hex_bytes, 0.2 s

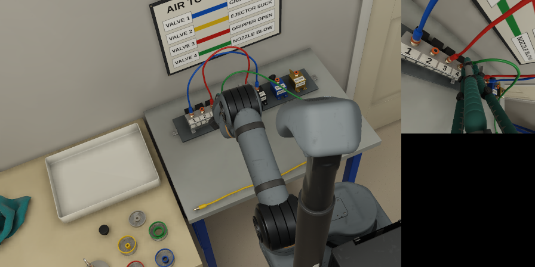R -88 1305 1069, -13 57 81, -11 -82 56, 15. Base. Camera 1403, -10 81 57, 99 13 0

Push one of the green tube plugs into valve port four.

8007C8823800800800F3E800800800
